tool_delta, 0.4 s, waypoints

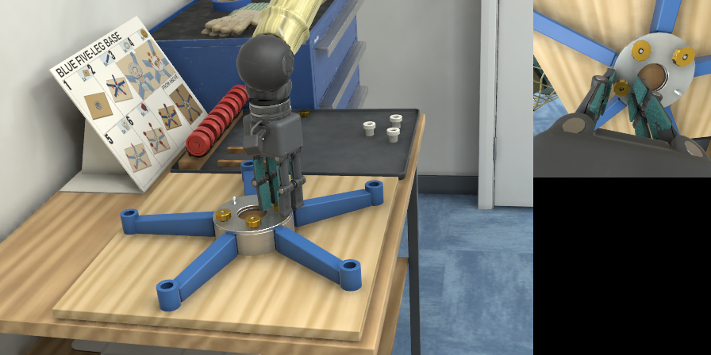R -34 564 1141, 1 100 -1, -74 1 68, 32. Base. Camera 657, -4 42 91, 99 10 0

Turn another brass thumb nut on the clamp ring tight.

R500499500500500500468 B500500500
